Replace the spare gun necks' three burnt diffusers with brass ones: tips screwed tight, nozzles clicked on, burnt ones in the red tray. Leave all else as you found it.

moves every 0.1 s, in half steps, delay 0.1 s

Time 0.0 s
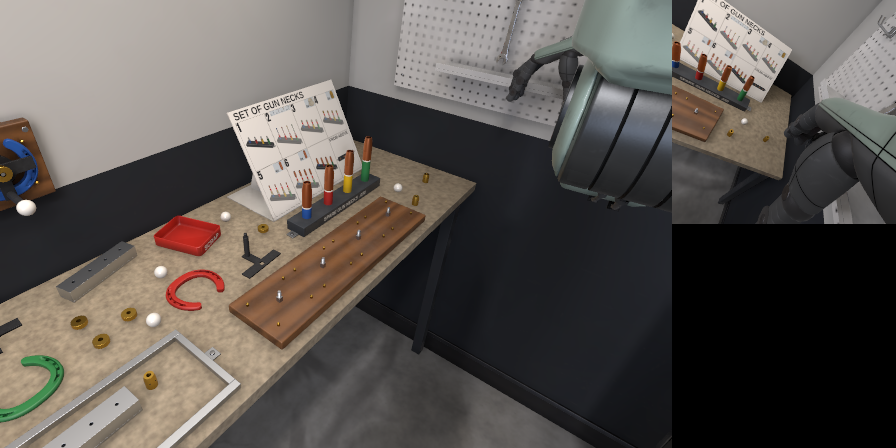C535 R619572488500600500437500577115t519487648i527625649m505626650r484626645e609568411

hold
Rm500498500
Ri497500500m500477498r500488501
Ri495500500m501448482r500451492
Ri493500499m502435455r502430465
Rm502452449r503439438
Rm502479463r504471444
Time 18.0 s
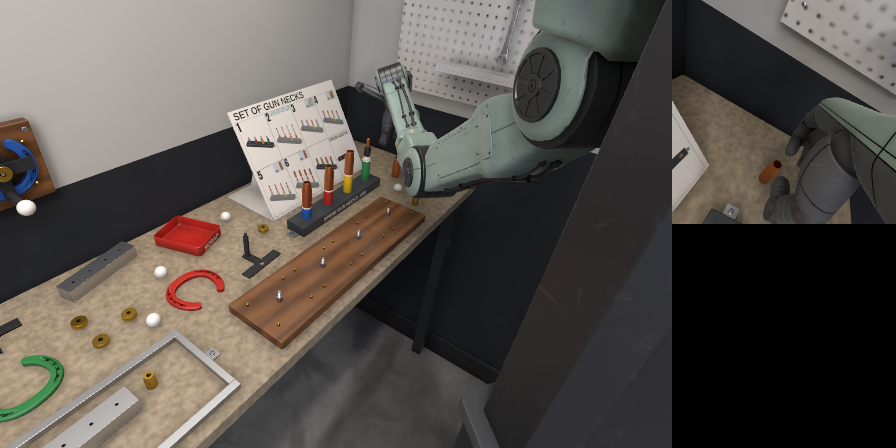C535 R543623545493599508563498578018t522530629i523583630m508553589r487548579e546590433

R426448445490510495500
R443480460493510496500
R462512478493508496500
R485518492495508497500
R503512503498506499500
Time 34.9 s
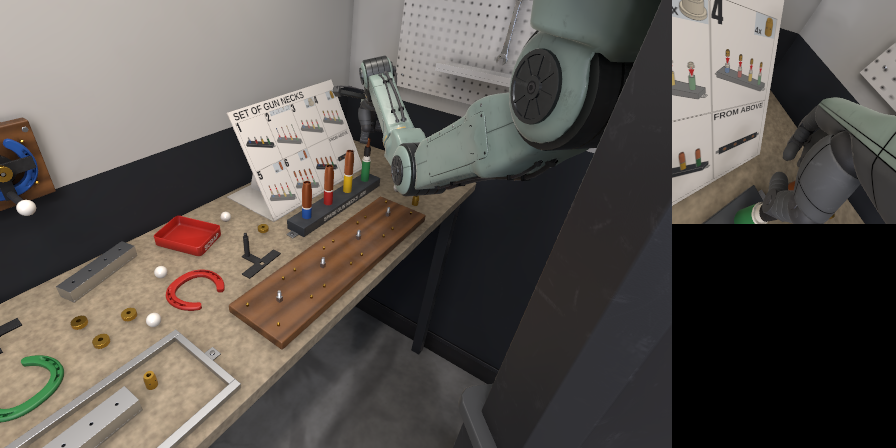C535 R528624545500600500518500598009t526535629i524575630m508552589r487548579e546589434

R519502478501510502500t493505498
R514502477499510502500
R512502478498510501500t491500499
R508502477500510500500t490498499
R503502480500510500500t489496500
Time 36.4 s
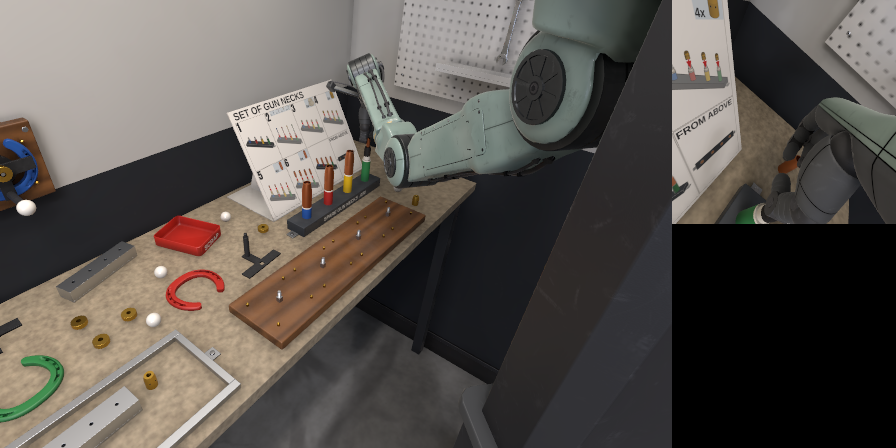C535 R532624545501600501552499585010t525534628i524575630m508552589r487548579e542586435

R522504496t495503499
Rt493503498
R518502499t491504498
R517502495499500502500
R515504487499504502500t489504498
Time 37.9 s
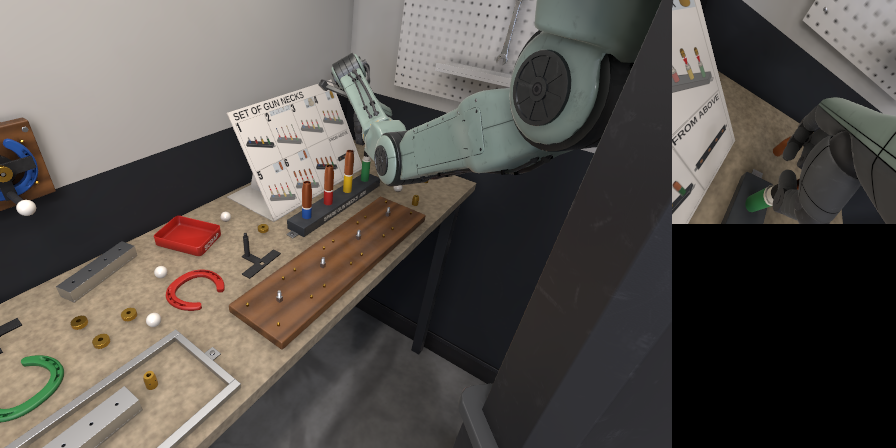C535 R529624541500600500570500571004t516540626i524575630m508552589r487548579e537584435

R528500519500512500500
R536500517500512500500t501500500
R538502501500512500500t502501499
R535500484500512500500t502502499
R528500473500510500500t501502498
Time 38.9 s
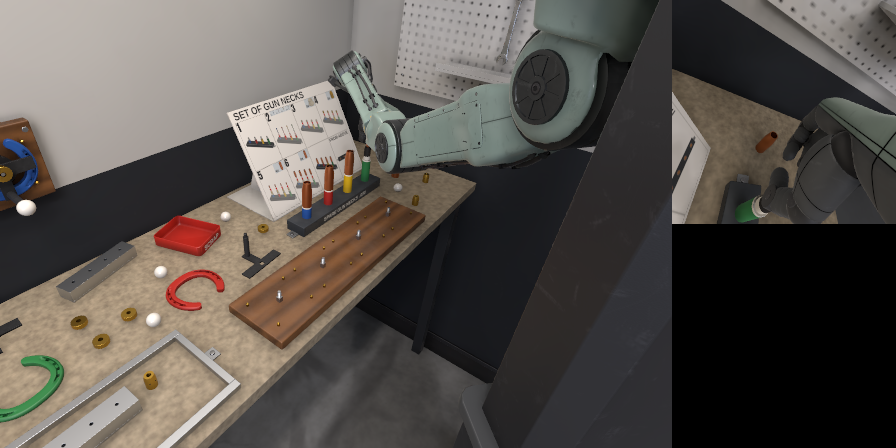C535 R534624540500600500587500550004t527540626i524575630m508552589r487548579e536579439

R486502479500508500500t489498500
R485502485500510500500t489497501
R486502487500510500500t489496501
R485502484500510500500
R485498477500510500500t492495501
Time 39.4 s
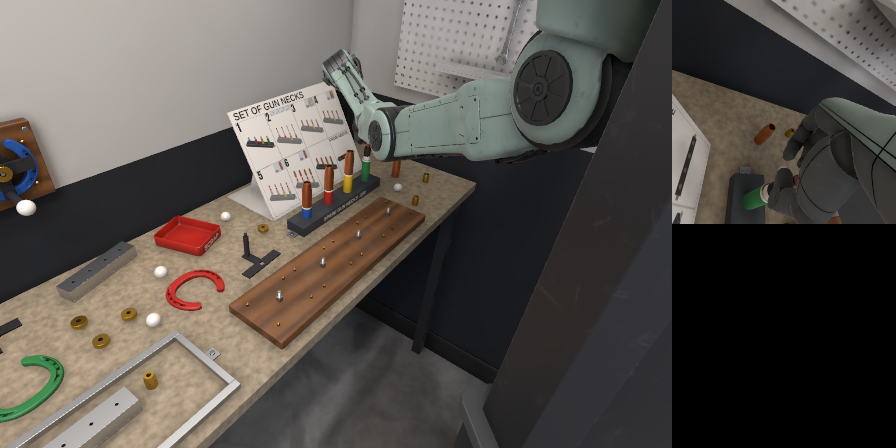C535 R530624538500600500592500540005t521539627i524575630m508552589r487548579e532574440

R495490474501510502500
R501486481501508502500t499499500
R502494491500504500500t505501501
Rt507502501
hold
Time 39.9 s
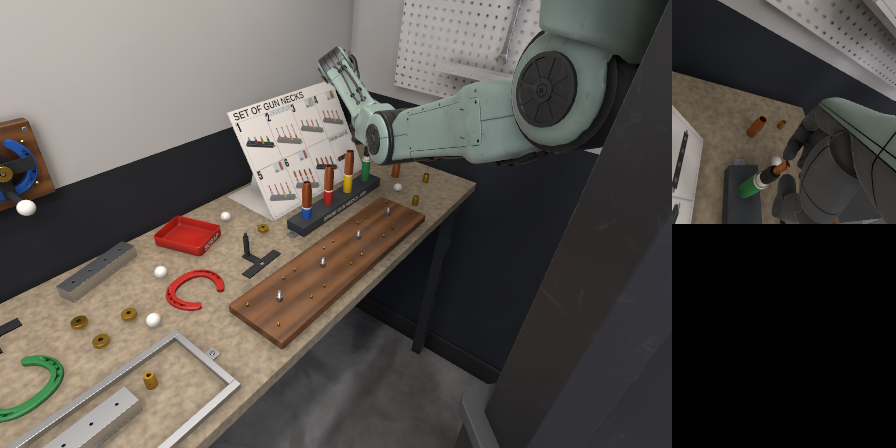C535 R529622534500600500594500535008t518536628i524575630m508552589r487548579e532576439

hold
hold
hold
Rt501500500
R501498502
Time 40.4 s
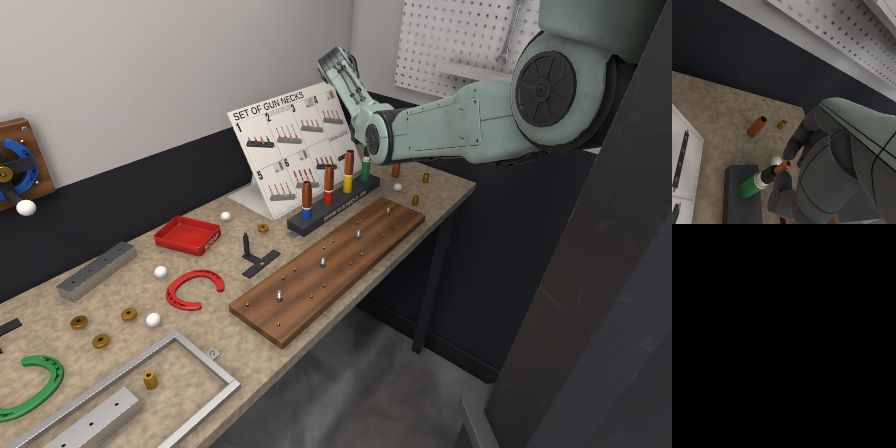C535 R529622534500600500594500535007t522538628i524575630m508552589r487548579e532576439

hold
hold
hold
R500502500500506500500
R499502498500508500500t500503499i500497499m500500499r500500499
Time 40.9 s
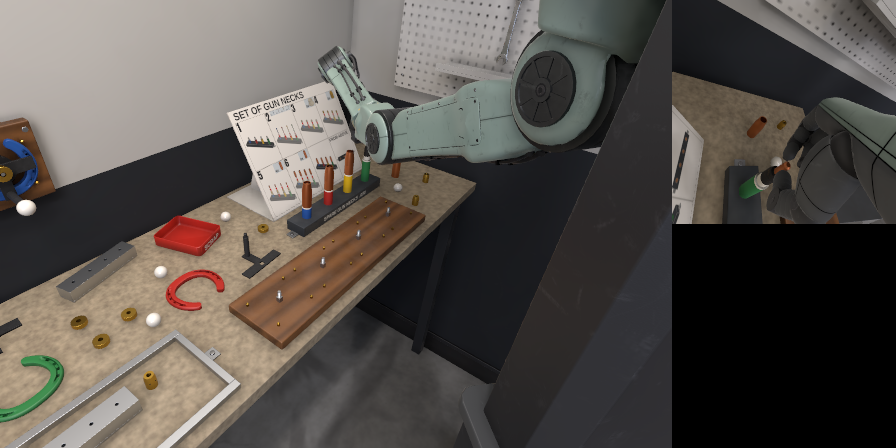C535 R529622534500600500594500533007t522538628i524575630m508552589r487548579e531575440

R499500498500506500500t500501500i500499500m499500500r500500501
Rt500503499i500497499m500500499r500500499
Rt500499501i500501501m500500501r500500501
hold
Rt500499501i500499501
R501500502t500504500i501495500
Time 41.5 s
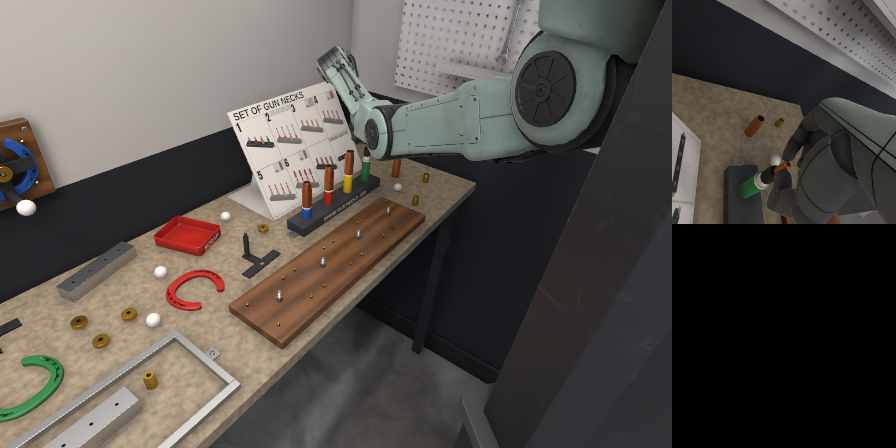C535 R529622534500600500595500531005t522539629i524574631m508552590r487548580e531574440

Rt500505500
Rt500505500i501495500
Rt500499500i500495500
Rt500499499i500499499
Rt500503498i500497498m500500498r500500498
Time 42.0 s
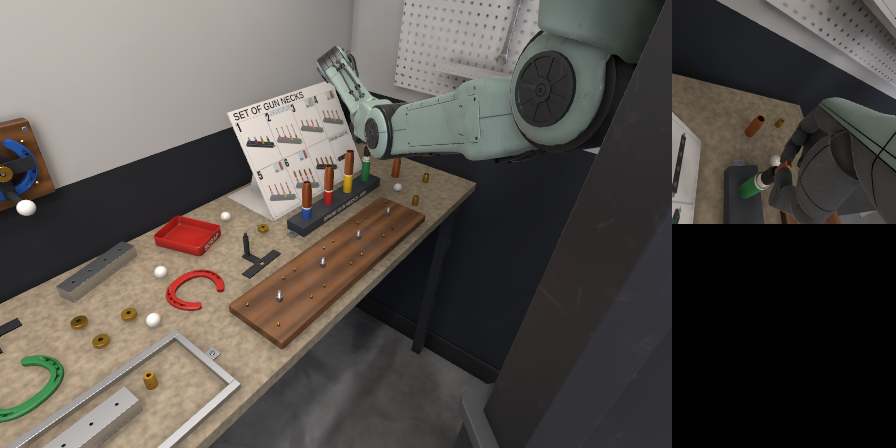C535 R529622534500600500595500531000t522541629i525567631m508552590r487548580e531573440

Rt501507497i501496497m500499496r500500496
R500500500500496500500t501507497i501495497
R500500500500478500500t501507497i501494497m500500496r500500496
R500500500500460500500m500500496r500500497
R502500499500450500500m500500496r500500497
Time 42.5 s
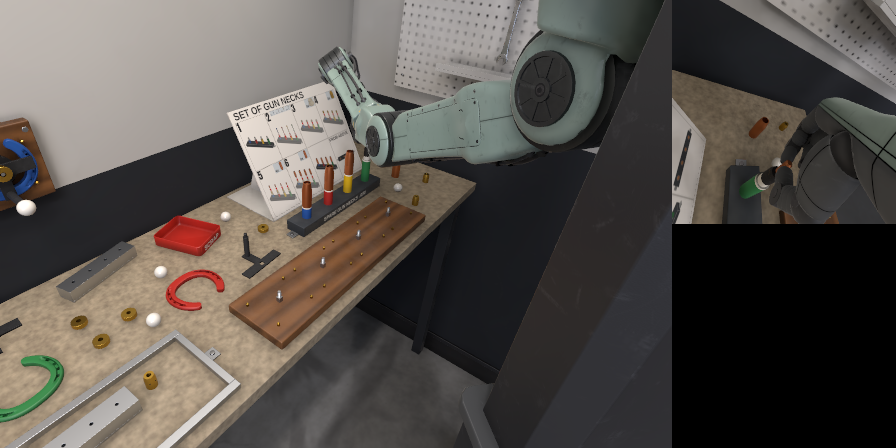C535 R529622534500600500589500545000t522543628i525567630m508552584r487548575e533580437

R502500501500438500500m500500496r500500497
R502500501501428502500m500500496r500501497
R501500502501424502500
R501500502500424500500m500500497r500501497
R501500502500424500500
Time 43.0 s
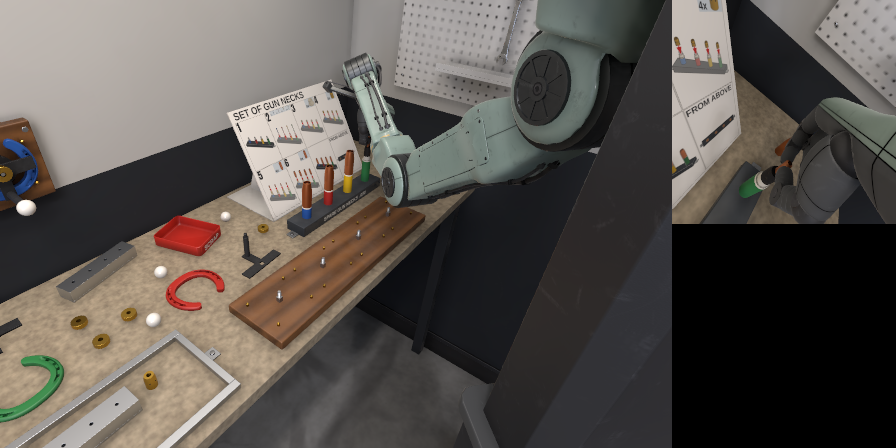C535 R530622535501600499542500591000t522543628i525567630m508552579r487550571e542595428

R501500502501424502500m500501498r500501497
R501502502501426502500
R501500502501428502500
R501500502501428502500m500502499r499501499
R499500502499428502500
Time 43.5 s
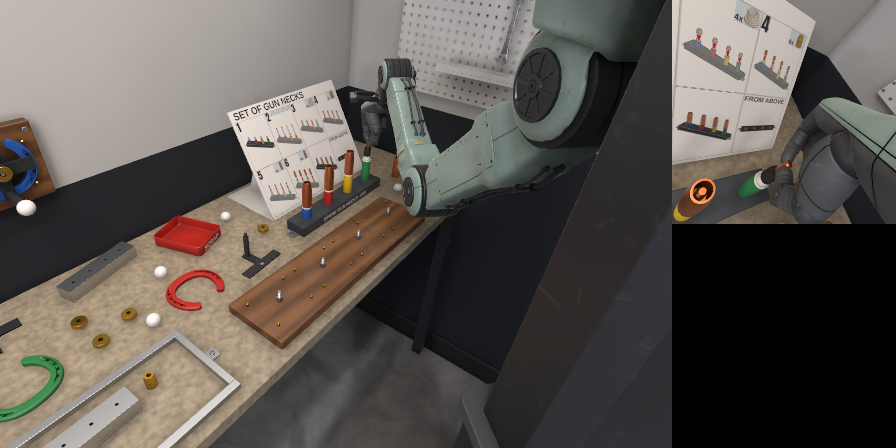C535 R529622535501600500473500596000t522543628i525567630m508553577r487551567e553597428

R499500502499426502500
R499500502499426502500
R498500501499428502500
R500500500499430502500
R498500501498438501500
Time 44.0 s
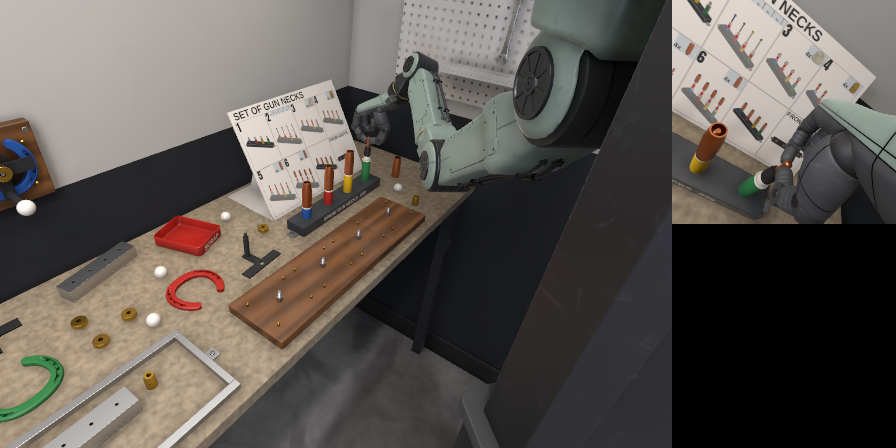C535 R529622536501600501421500562000t522543628i525567630m508554576r486551567e559588436

R500498500498452501500
R499498498498460501500
R499498498498462501500
R500498500498470501500
R500494500
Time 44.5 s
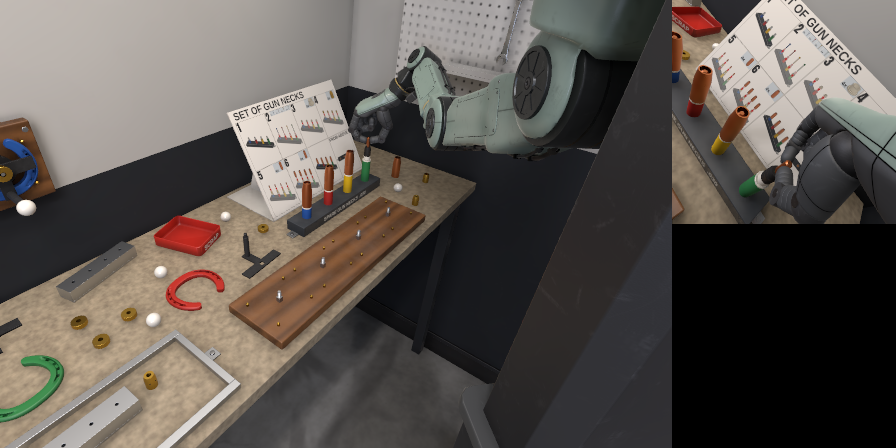C535 R528622536500600500403500523000t522543628i525567630m508554576r486551567e561571447

R500490500
R502484499
R504476499500504500500
R508468500500512500500
R526480503500524500500
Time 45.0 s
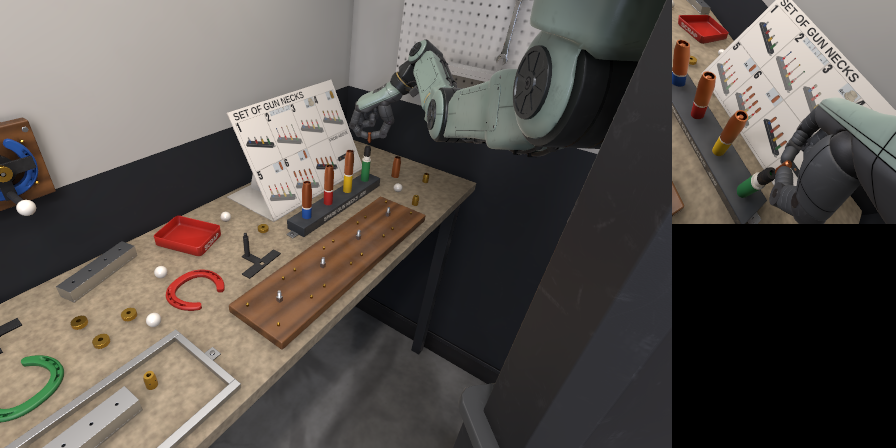C535 R529617536500600500403500524000t522543628i525567630m508554576r486551567e561569448

R548506507500534500500
R569534509500542500500
R582552510501546502500
R588564510500550500500
R585570507500550500500
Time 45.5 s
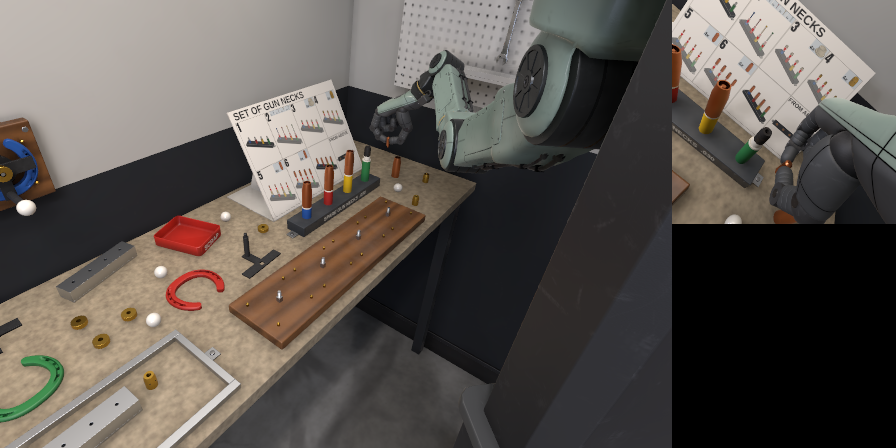C535 R548626538500600500420500560000t522543628i525567630m508554576r486551567e569583440

R579574500502550499500
R572580496501550498500
R557578490499544498500
R540570486502536499500
R525558486501528498500
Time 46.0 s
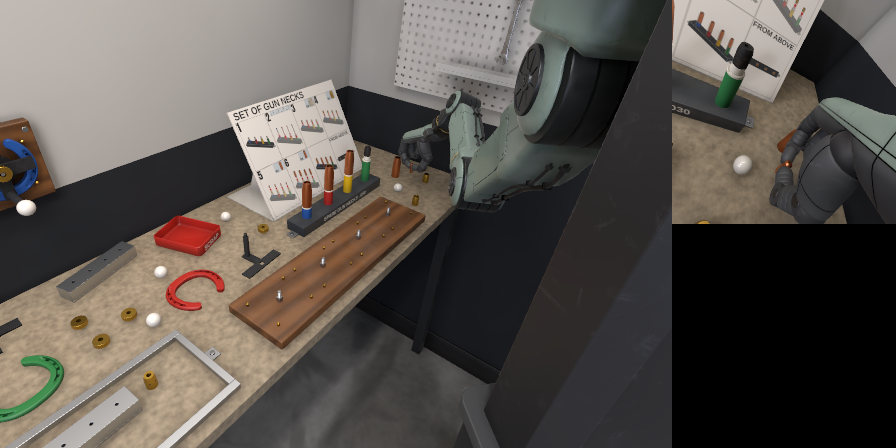C535 R566646537499600500452500588000t522543628i525567630m508554576r486551567e573597428

R518544489501520498500
R508528493502512499500
R503514495
R499502498499502498500
hold
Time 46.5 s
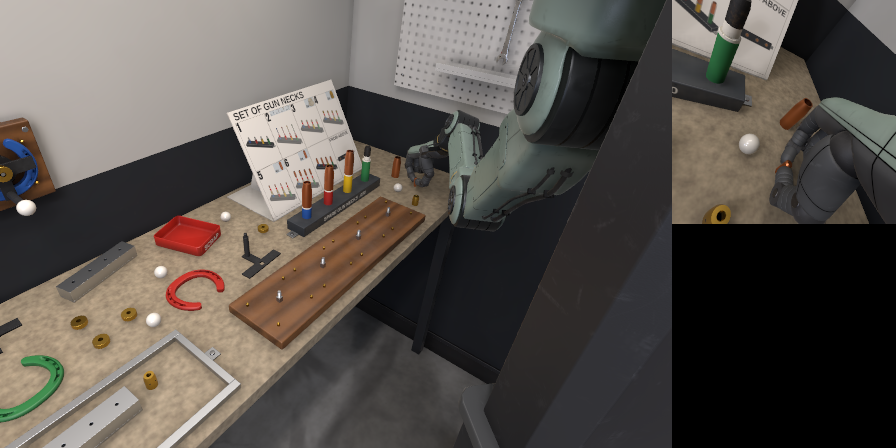C535 R568653535500600500462500593000t522543628i525567630m508554576r486551567e572601424

hold
R501512502507498504500
R502524501513500509500
R502522499509500508500
R500512500
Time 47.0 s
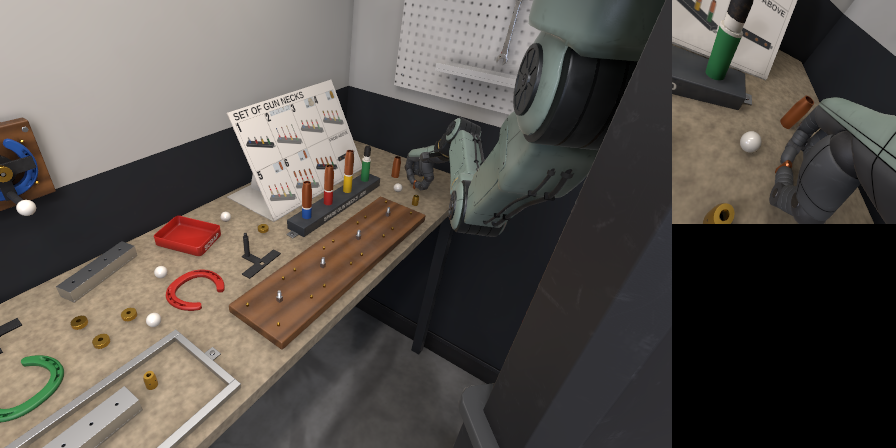C535 R568657535496600505462494592000t522543628i525567630m508554576r486551567e573603422

R498504501
hold
hold
hold
Rt501503499i501497499
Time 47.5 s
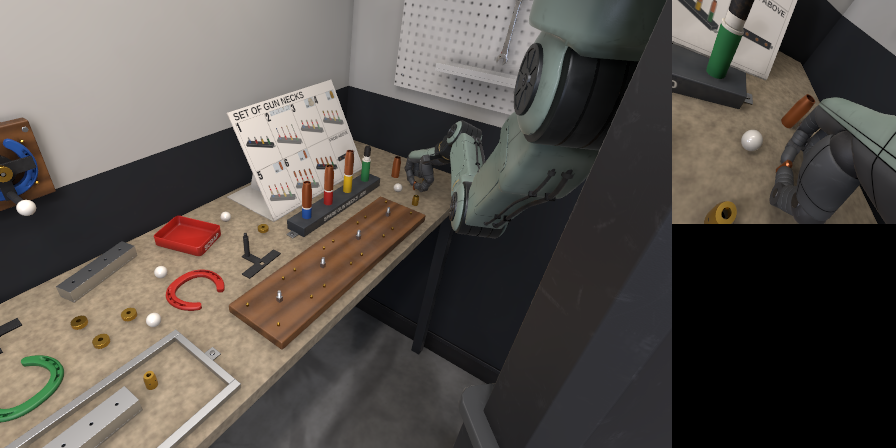C535 R568657536496600506462493592000t522543628i525567630m508554576r486551567e573603421

Rt499500500i500499500
Rt500499500i500501500
Rt500499500
Ri500501500
Rt501499500i500501500
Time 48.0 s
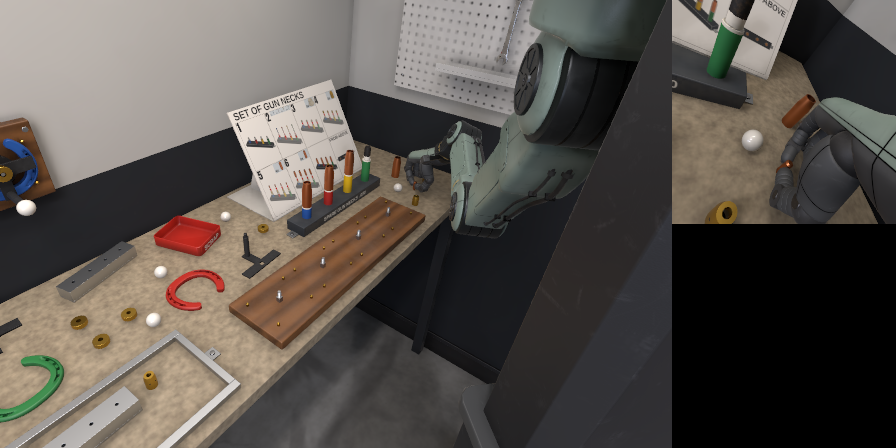C535 R568657535496600506462493592001t522542628i525569630m508554576r486551567e573603421

Rt500495500i499506500m500500501r500500501
Rt500490501i498511500m500499506r500498506
Rt500492501i499509500m500500507r501497508
Rt500497500m500500507r501497508
Rm500500507r501499507
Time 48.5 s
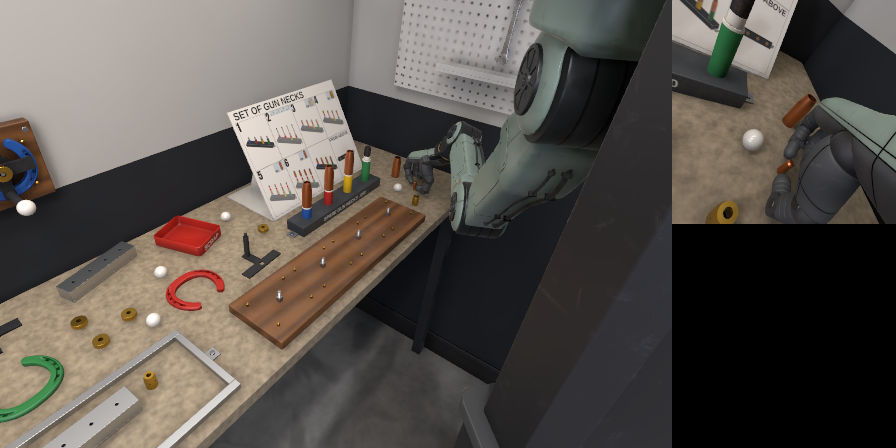C535 R568657535496600506462493592014t522533629i523579630m508554583r487548575e573603421

Rt500501500m500499506
R500488500i500499500
R500470500500498500500
R494448500498496499500m500499501r500500501
R484430501498492499500
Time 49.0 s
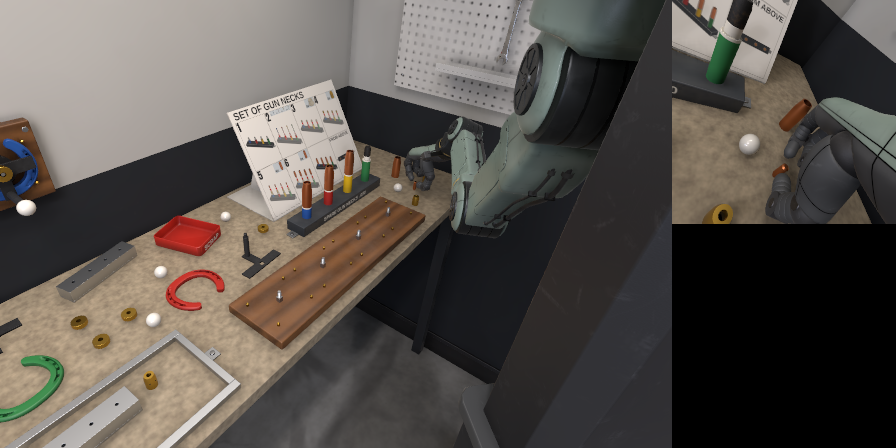C535 R568651535496600505461494592012t522534629i523578630m508553589r487548579e573603422

R470420503498490499500
R457416502497490497500
R447416503497490497500
R438422501496490499500
R432430501496490499500
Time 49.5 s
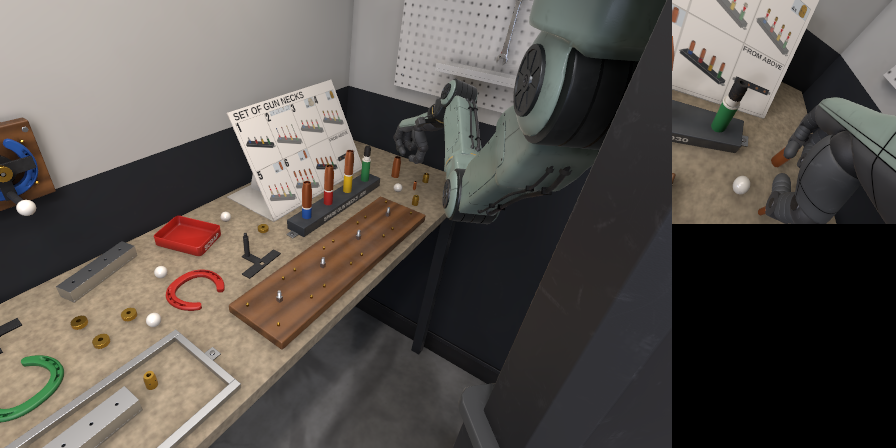C535 R555629536498600503452496588012t522534629i523578630m508552589r487548580e569598428

R424440503498488499500
R420454504498488499500
R418468503498490499500
R426486503498490499500
R440506501500490500500
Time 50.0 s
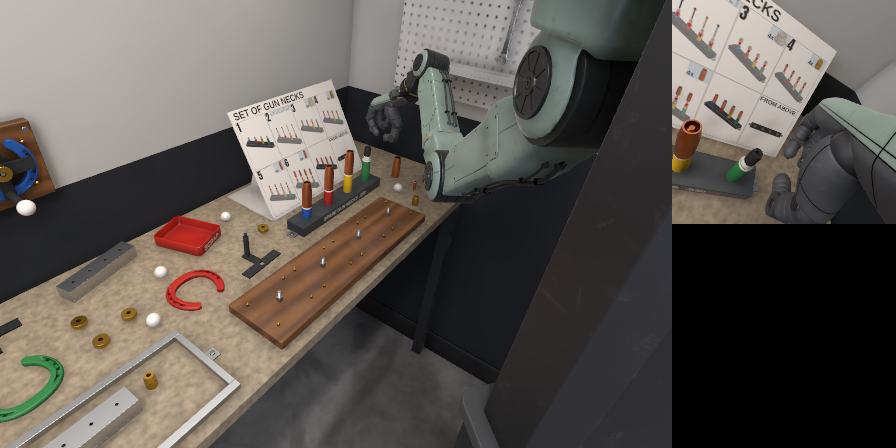C535 R536618536499600501444499583012t522534629i523578630m508552589r487548580e561592433

R462524499500490500500
R484540494500492500500
R496546495500494500500
R501544498
R502530501
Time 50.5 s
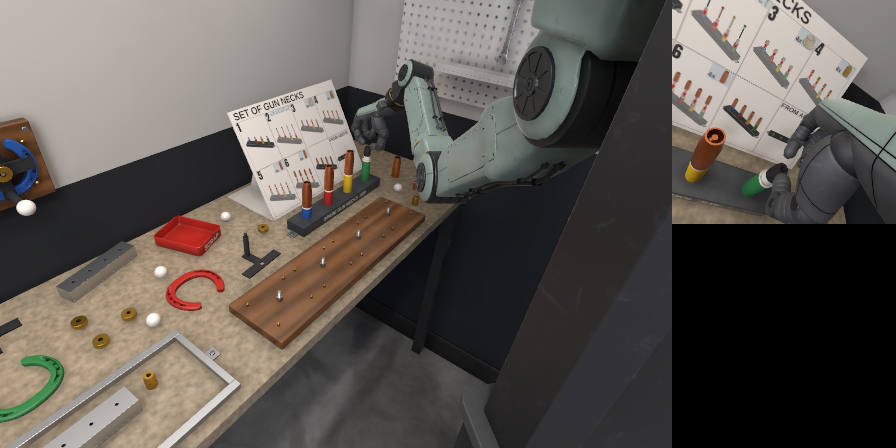C535 R529628535500600500438500578012t522534629i523578630m508552589r487548580e557593432

hold
R500502500500500500500
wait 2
Rt500503500i500497500
Rt500505500i500496500
R502500499i500496500
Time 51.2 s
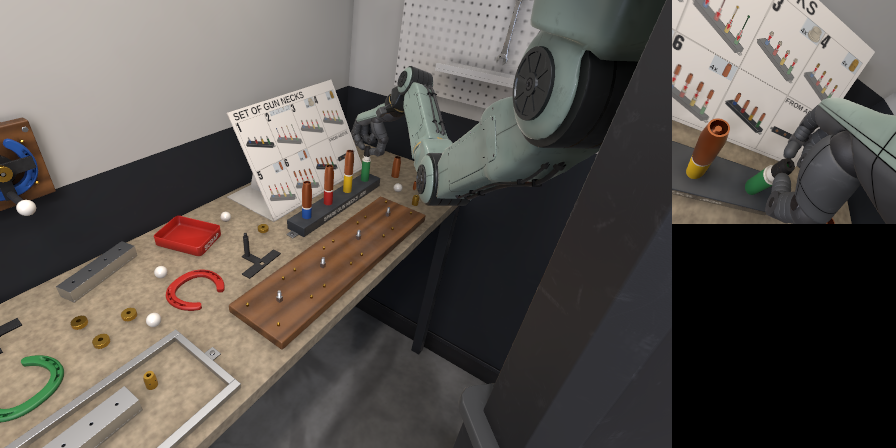C535 R529629536500600500438500578010t522535629i523577630m508552589r487548580e558593432

Ri500496500
Rt500497500i500496501
Rt500497500i500499500
Rt501501499i501499499m500500499r500500499
Rt501505498i501497498m500500496r500500496
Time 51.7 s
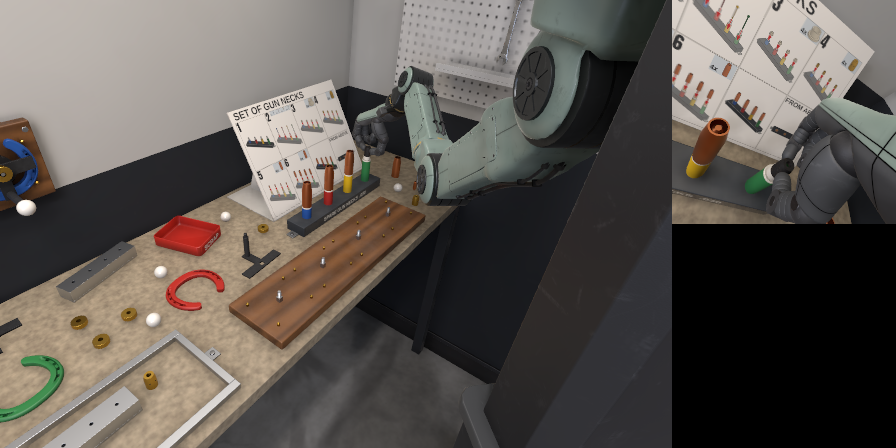C535 R529629536500600500438500578008t522536629i524573631m508552589r487548580e558593432

R500488500t501507498i501495498
R500466500m500500496r500500496
R488448493500498500500i500495498m500500496r500500497
R467444478m500500496r500500497
R446452464t500505498i501494498m500500496r500500497
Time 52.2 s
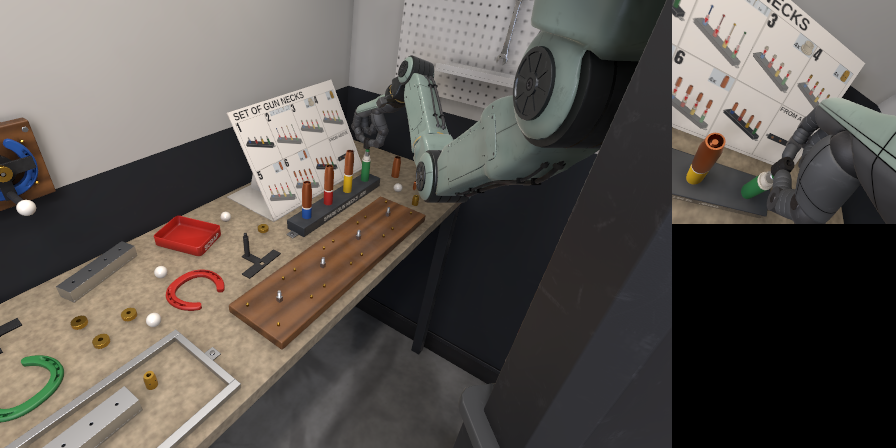C535 R527622534500600500437500578004t522539628i524572630m508552583r487548574e557592433

R428470454m500500496r500501497
R422488448m500500496r500501497
R419496442498498501500
R420502440m500501497r499501497
R419506436500498500500
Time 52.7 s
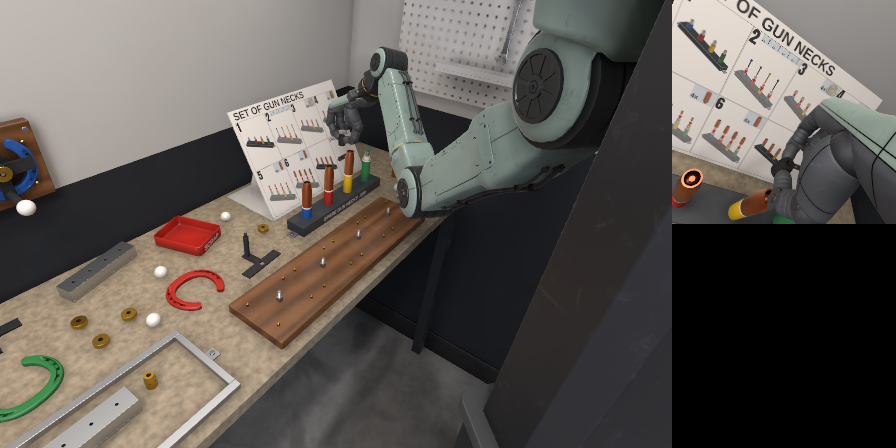C535 R505616519500600500437500577004t522539628i524571630m508553577r487549570e546599425

R420510434500498500500
R420510432m500501499r500502499
R420512432498498501500
R420512434
R420512434
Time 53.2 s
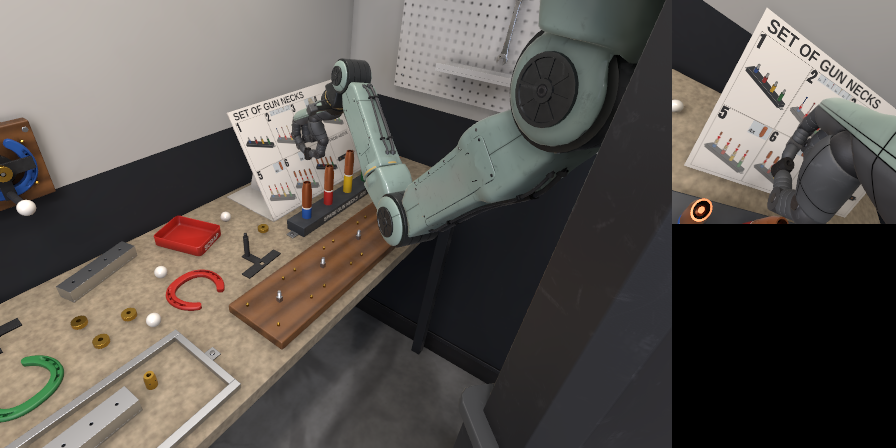C535 R483619500500600500436500577005t522539628i524571630m508554575r486552567e537606413

R418512434
R419514436
R418516439
R415520443
R412524448
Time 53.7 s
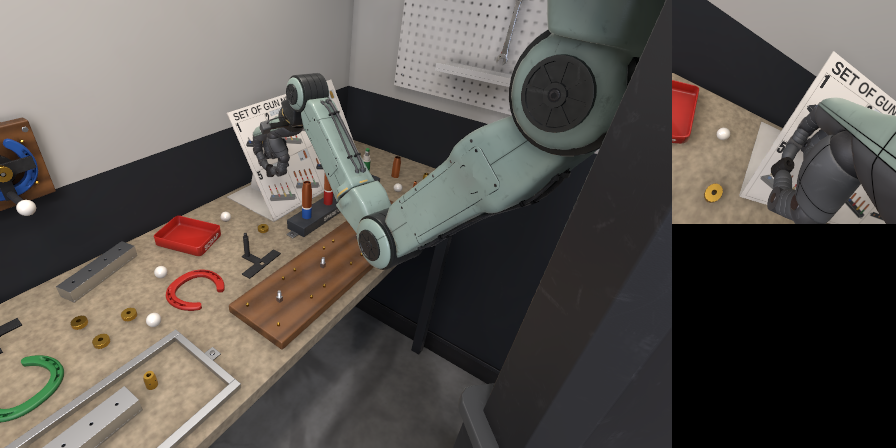C535 R460623482500600500436500577005t522539628i524571630m508554575r486552567e528609403

R411528453
R411532457
R412538461500502500500
R416544462
R420548463501502502500
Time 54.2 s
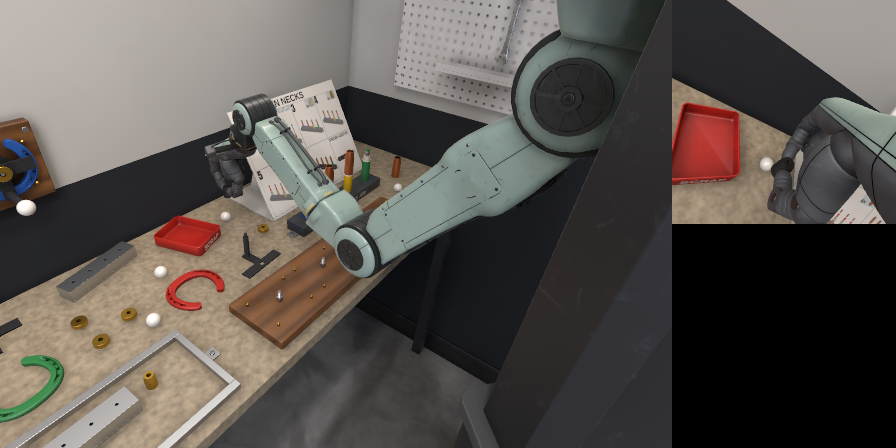C535 R436633470501600500436501577005t522539628i524571630m508554575r486552567e517607397

R423546464
R430542468
R441534476501502502500
R455526482
R469522486
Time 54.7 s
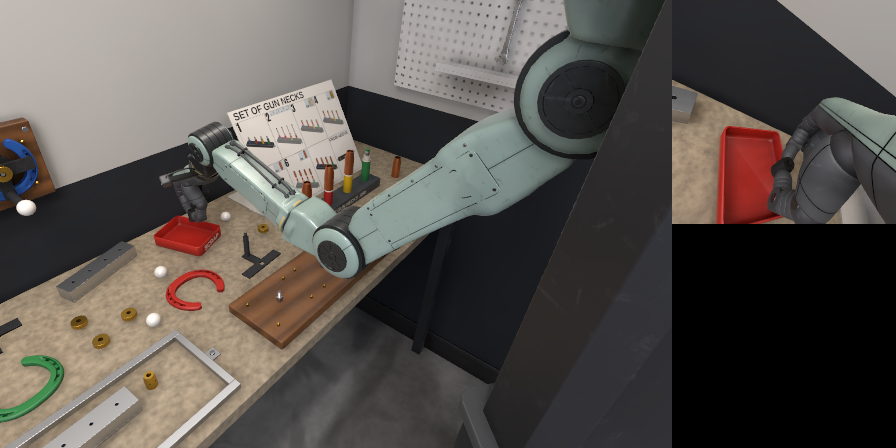C535 R419643463500600500438501578005t522539628i524571630m508554575r486552567e510605394

R485516492
R494506495
hold
hold
hold
R503516503
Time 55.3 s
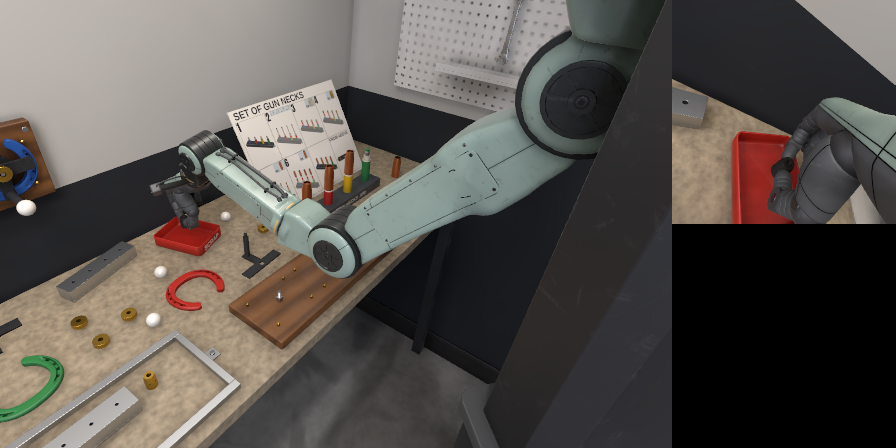C535 R416646461500600500438500578005t522539628i524571630m508554575r486552567e508604393

R504532507
R504540505500502500500
R501538502
R500530500
R502518499
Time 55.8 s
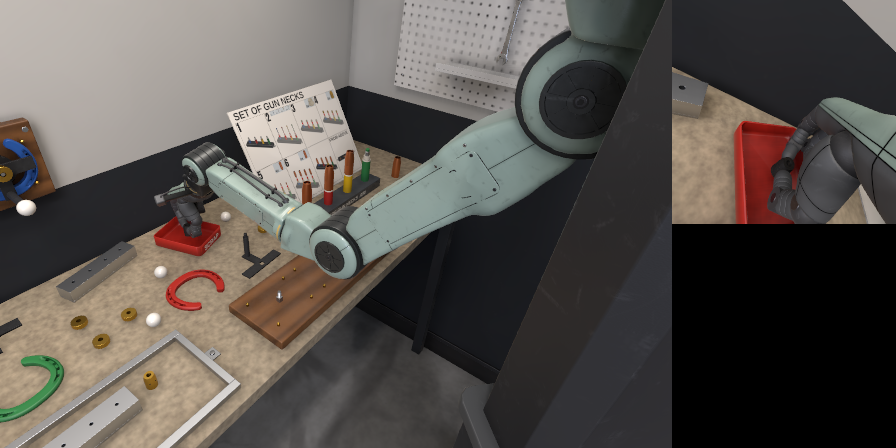C535 R416654462500600500438500579005t522539628i524571630m508554575r486552567e509604393

R502508499
hold
hold
hold
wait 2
R500502500
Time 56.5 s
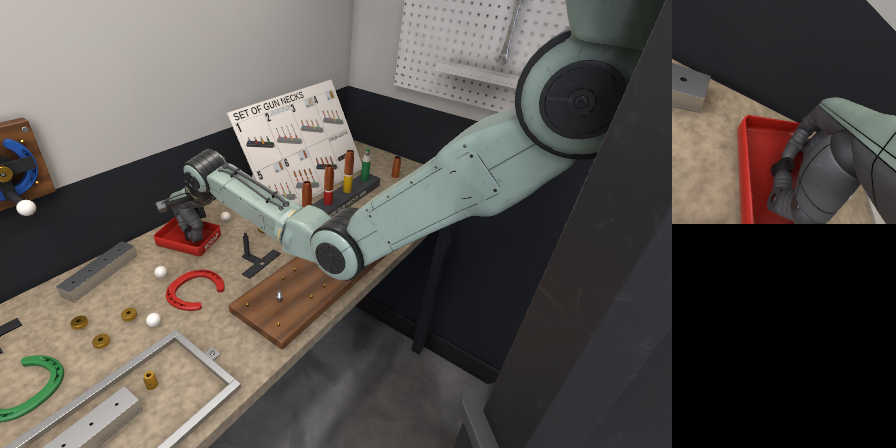C535 R416657462500600500438500579005t522538628i524571630m508554575r486552567e509604392

hold
hold
Rt501504499i501496498
Rt500501499i500498499
Rt500499500i500501500
hold
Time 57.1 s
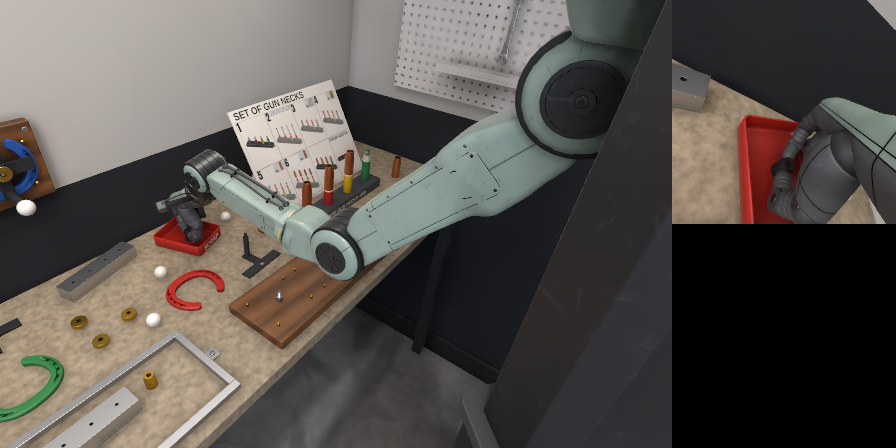C535 R416657462500600500438500579006t522537628i524572630m508554575r486552567e509604392

Rt500499500i500501500
Ri500501500
Rt500496500i499503500
Rt500494501i499507500m500499504r500499503
Rt500496500i499506500m500498508r500497507
Rt500499500m500499510r500497508
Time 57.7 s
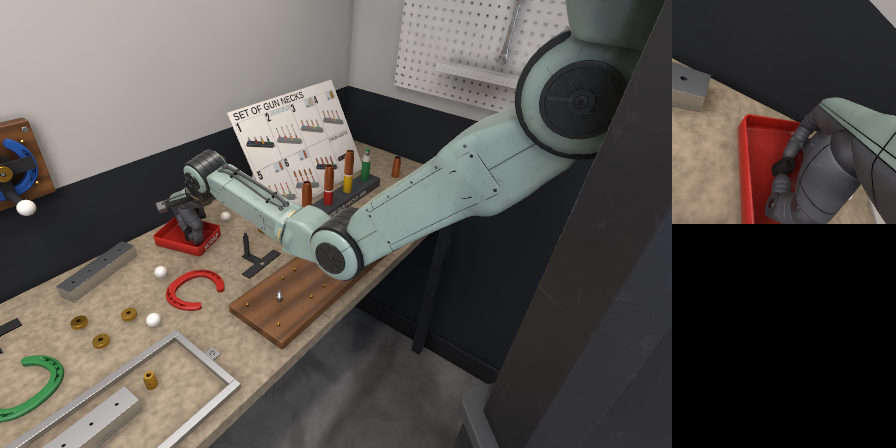C535 R416657462500600500438500579015t522532629i523579630m508553579r486550570e509604392

R500496500t500502500m500499508r500498508
R498478501500502500500m499500506
R501460502500504500500i500499500r500500504
R523450508500506500500m500501502
R550452515500508500500
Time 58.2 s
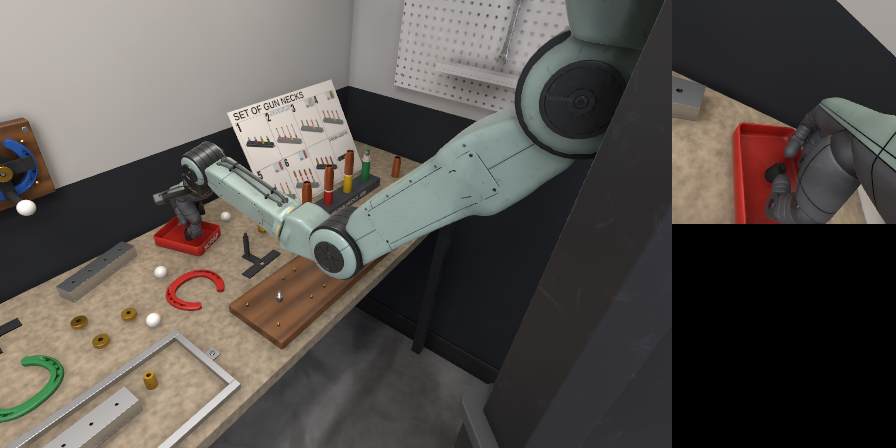C535 R417651462500600500440500580013t522533629i523579630m508552588r486548579e509604393

R573454523500510500500m500500501
R587454529499512498500
R594458531499512498500
R599462532499512498500
R599464534499512498500
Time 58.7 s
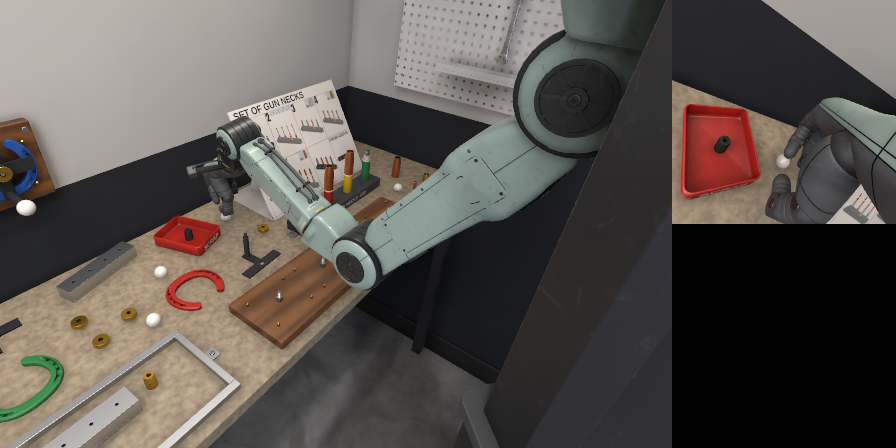C535 R441637470499600500450499586013t522534629i523579630m508552589r486549580e521611393

R600466536499512498500
R602468535499512498500
R602468535499512498500
R599468534499512498500
R600470536499512498500
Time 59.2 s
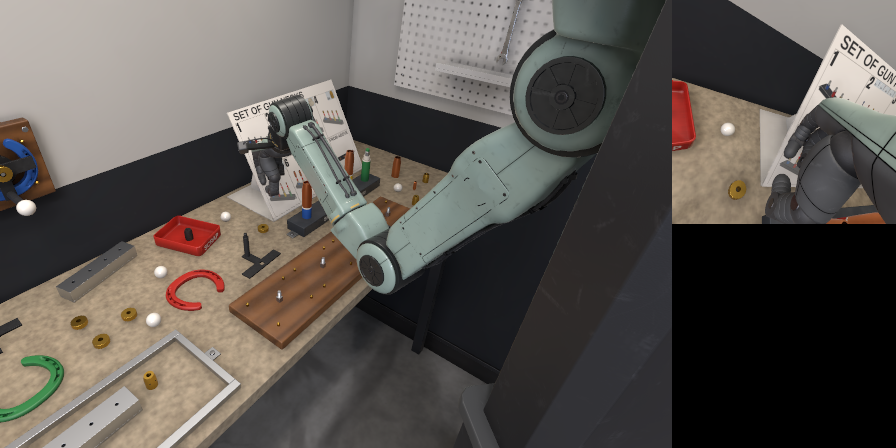C535 R468628479499600500460499591013t522534629i523579630m508552589r486549580e531614395

R600472536499512498500
R600474536499512498500
R600476536499512498500
R600480536499512498500
R599486538500512500500
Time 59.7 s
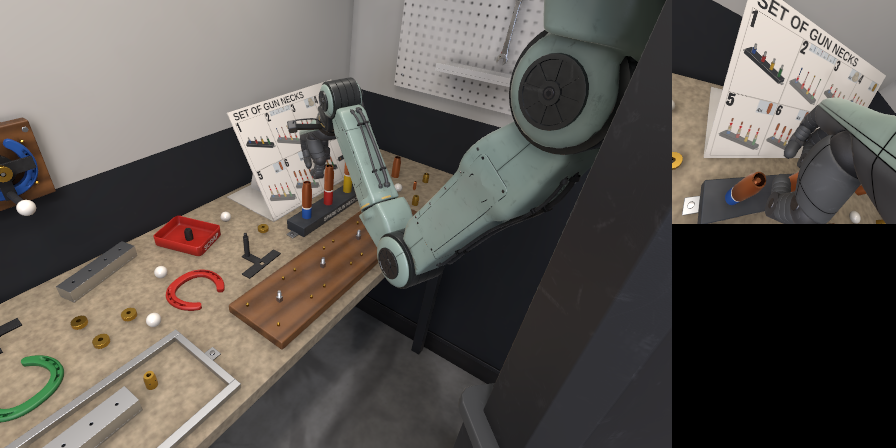C535 R493622488500600500469500595013t522534629i523579630m508552589r486549580e539615399

R597490539500512500500
R597496539499512498500
R595502541499512498500
R593510548500512500500
R588518553500512500500
